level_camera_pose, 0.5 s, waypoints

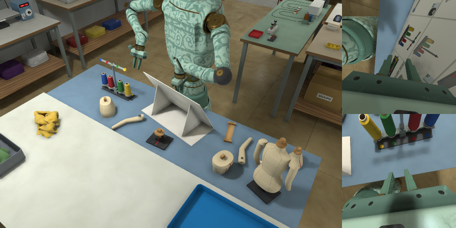R -249 1002 1648, -24 90 -36, -83 0 55, 28. L 50 1002 1339, 0 100 0, -55 0 -83, 37. Base. Camera 1135, 0 66 75, 100 0 0
R438750662476590464417500555028 L513750585500600500445500417037 B500500500

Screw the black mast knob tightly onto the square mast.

R438750662476590465417500555028 L513751585500600500445500417037 B487576543
